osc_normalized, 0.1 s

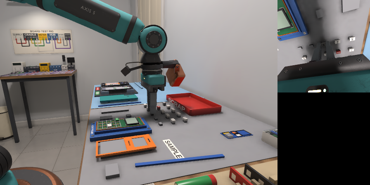R 654 -20 23, 0 -1 -100, -11 99 -1, 14. Camera 547 -539 211, 12 96 -24, 99 -13 -2

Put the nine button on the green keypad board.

[-0.003, -0.001, 0.030, 0.000, 0.000, 0.000, 0.77]
